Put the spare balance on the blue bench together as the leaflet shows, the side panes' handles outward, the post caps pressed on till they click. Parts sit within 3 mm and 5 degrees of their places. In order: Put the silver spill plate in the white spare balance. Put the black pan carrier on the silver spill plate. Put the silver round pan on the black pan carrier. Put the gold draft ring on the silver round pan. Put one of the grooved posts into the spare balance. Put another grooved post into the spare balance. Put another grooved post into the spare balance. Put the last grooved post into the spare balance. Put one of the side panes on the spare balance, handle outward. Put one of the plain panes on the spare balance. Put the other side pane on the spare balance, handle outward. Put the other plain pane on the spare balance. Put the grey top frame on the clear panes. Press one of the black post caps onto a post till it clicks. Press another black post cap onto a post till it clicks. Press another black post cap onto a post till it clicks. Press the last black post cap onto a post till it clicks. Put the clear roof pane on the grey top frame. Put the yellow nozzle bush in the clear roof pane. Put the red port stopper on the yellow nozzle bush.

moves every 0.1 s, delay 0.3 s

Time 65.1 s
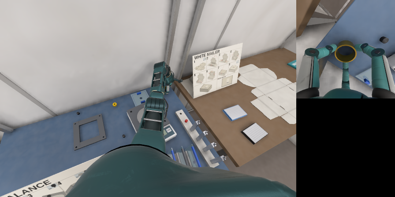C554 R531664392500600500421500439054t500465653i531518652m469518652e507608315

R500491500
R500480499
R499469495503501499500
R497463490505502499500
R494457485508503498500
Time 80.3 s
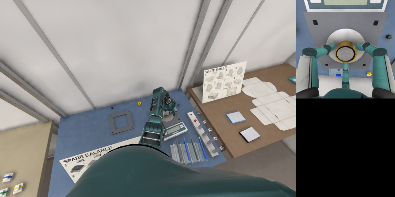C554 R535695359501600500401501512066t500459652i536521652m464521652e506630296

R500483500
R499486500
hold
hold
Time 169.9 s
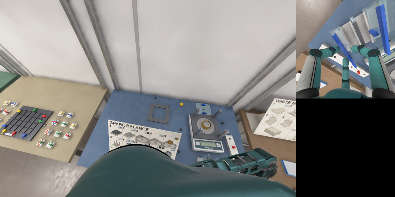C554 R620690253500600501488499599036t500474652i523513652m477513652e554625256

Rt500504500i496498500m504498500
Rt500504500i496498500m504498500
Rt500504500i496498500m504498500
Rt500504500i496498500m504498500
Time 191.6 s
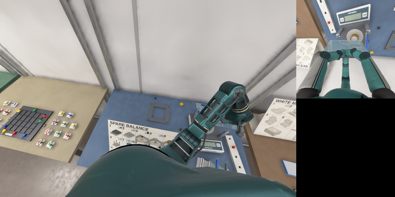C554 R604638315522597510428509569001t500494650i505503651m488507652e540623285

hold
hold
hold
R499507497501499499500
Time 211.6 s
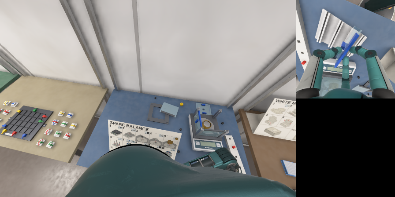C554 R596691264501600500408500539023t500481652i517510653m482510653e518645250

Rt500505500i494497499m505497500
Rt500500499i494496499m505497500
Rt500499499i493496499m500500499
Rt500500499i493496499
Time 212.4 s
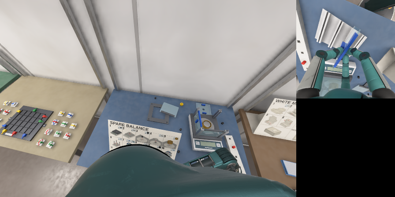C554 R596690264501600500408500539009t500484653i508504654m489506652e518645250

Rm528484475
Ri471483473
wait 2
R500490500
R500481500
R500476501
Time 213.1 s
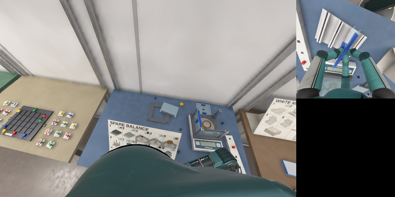C554 R596691264501600500408500539001t500486652i505503651m494503650e518645250

R500474503500499501500
R501467512500497501500
R502460521500496500500
R504457529500494500500
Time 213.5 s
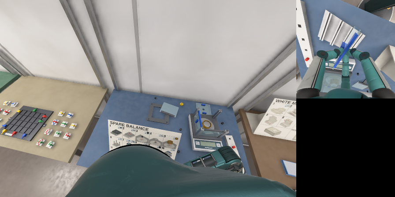C554 R596683264501600500408501539001t500486652i505503651m494503650e519645251

R504458533500493500500
R504460536500493501500
R504462538500492501500
R504463539500492500500
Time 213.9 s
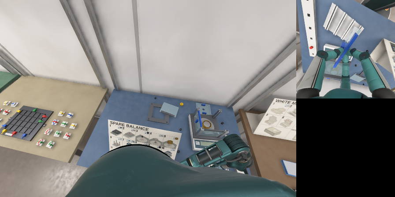C554 R597666274501600501405501532001t500486652i505503651m494503650e526642256

R505466541500492500500
R505472545500492500500
R506479547500492500500
R505486542501493500500
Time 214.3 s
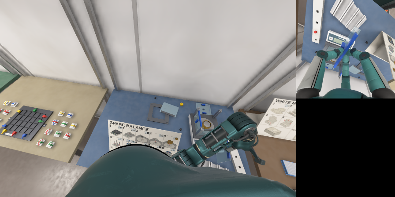C554 R599650290501600500402501522001t500486652i505503651m494503650e536635266

R504491533501495500500
R502495519501497500500
hold
hold
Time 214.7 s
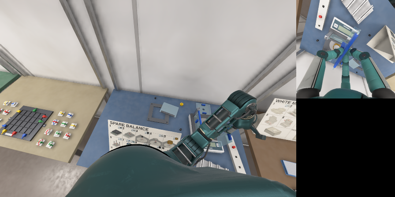C554 R601642308500600500401500511001t500486652i505503651m494503650e542626278

hold
hold
hold
B503500495
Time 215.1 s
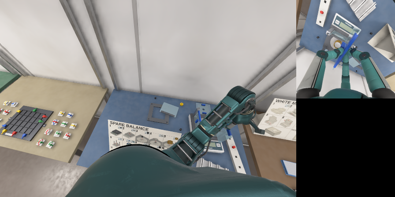C554 R601641312500600501400500509001t500486652i505503651m494503650e543624281

B512500481
R500500500 B522499463
B529499449
R500501504 B531498447
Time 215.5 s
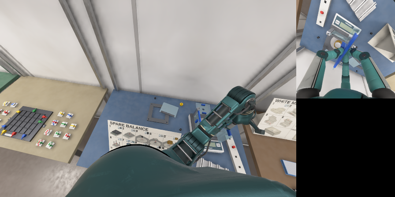C554 R601641312500600501400500509001t500486652i505503651m494503650e543624281

B526499457
B515499475
R500499496500500500500
R500498494
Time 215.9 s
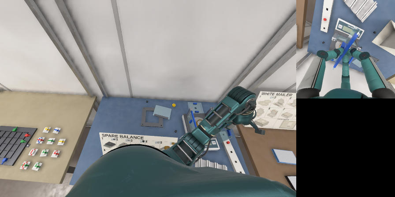C554 R602641311500600501400500509001t500486652i505503651m494503650e543624279

hold
hold
hold
hold
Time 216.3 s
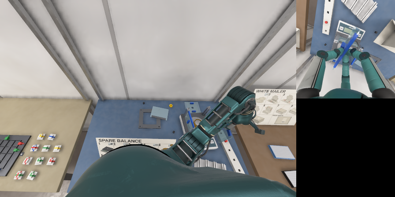C554 R601641312500600501400500509001t500486652i505503651m494503650e543624281

hold
hold
R500498499
R503496511503498499500
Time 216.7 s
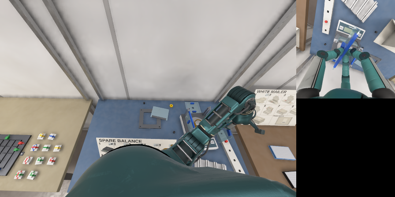C554 R601641311500600500400500509001t500486652i505503651m494503650e543624279

R507494524505496498500
R510492534506494496500
R512491538508493495500
R512492538510493495500
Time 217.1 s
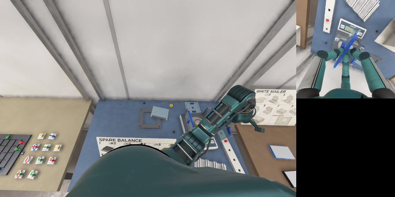C554 R602640315501600503400501507001t500486652i505503651m494503650e543624282

R511497534510493495500
R507505524508495496500
R503513512504497498500
R501511504502499499500
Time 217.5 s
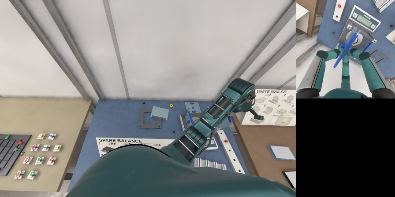C554 R607637331506599515400507498001t500486652i505503651m494503650e545619285

hold
hold
R500500499
hold
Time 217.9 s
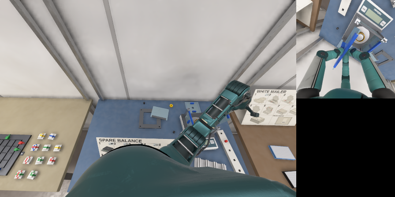C554 R609641336508597521401510494001t500486652i505503651m494503650e544620285

hold
hold
R501507500499499501500
R503514500
R502516500499499501500
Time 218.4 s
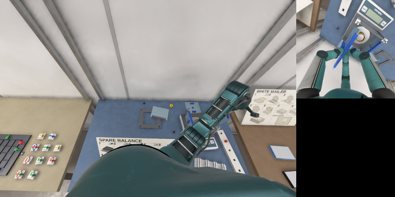C554 R609641336509597521401510494001t500486652i505503651m494503650e544620285

R501513500
R500509500
R499506499
R499503497
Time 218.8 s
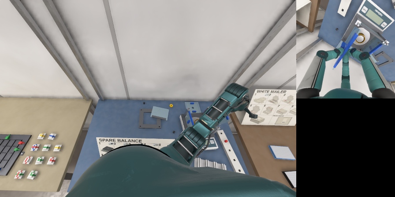C554 R610646336507598520401509493001t500486652i505503651m494503650e544621285

R500500495
R498499496
R496500498
R495500500499500500500
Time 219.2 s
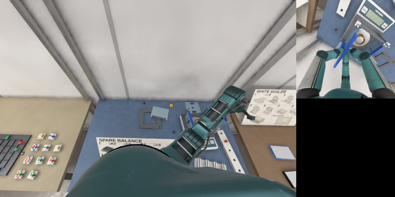C554 R610649336507598520401509493001t500486652i505503651m494503650e543622284

R495501502498500500500
R499502503494501500500
R504504504490502500500
R504505507488502499500
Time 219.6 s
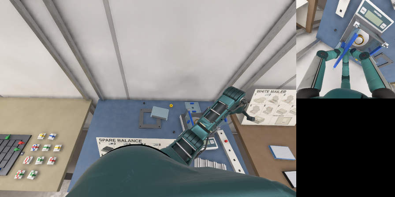C554 R609649335507598519401509493001t500486652i505503651m494503650e542623283

R502506510489502499500
R500504510493501499500
R499501508
R498499504500498500500
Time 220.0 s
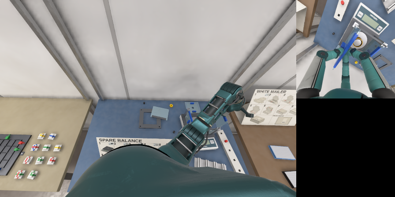C554 R609651336508599507401508494001t500486652i505503651m494503650e543619288

R497498501501496500500
R496499499500496500500
R497500499500497500500
R499501501
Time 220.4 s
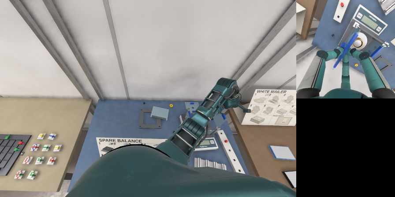C554 R609652339508600501401508493001t500486652i505503651m494503650e543615292

R501503501500501500500
R501507501500502500500
R501509500500502500500
R501507500
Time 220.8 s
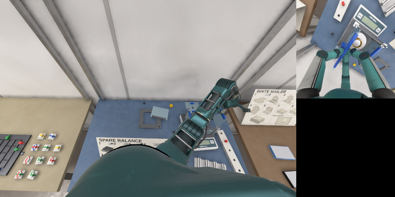C554 R608652339508600501401508489001t500486652i505503651m494503650e543617291

hold
hold
hold
R499513500
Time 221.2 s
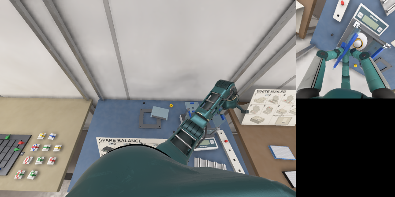C554 R609655339508600501401508491001t500486652i505503651m494503650e542617292

R500526500
R499534499
R500533500
R500531500
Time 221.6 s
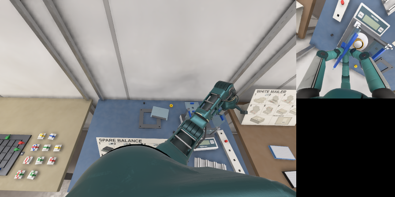C554 R609657340508600501401508491001t500486652i505503651m494503650e542617291

R500525500
R499519500
R499513500
R500507500
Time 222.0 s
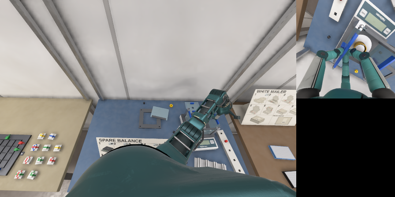C554 R609672339508600500401508491001t500486652i505503651m494503650e541619290

hold
hold
hold
hold
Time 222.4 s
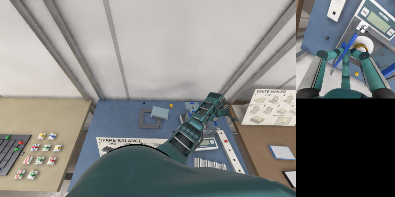C554 R609677339508600501401508491001t500486652i505503651m494503650e541619290

Rt500522488i477487481m522487483
Rt500508497i491495495m508495496
Rt500499500i501500500m499500500
Rt500499500
Rt500499499i501501499m499501499
Rt500499499i501501499m498501499
Rt500495499i506503500m494504500
